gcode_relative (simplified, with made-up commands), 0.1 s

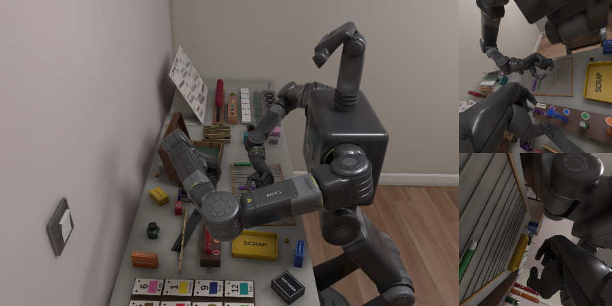R 234 -73 86, 49 76 -42, -83 55 2, 7, tips 18 31 106, 18 63 108, 6 44 74, -10 40 66, -22 39 59. L 390 -35 159, 0 0 -100, 75 66 0, 27, tips 15 -18 124, 15 -76 125, 7 -44 74, -10 -40 66, -21 -39 59. Base. Camera 310 999 980, 1 -83 -56, -100 -2 2

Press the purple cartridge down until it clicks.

T2 G91 G1 X0.3 Y0.2 Z-5.0 A0.0 B0.0 C0.0 S27.3
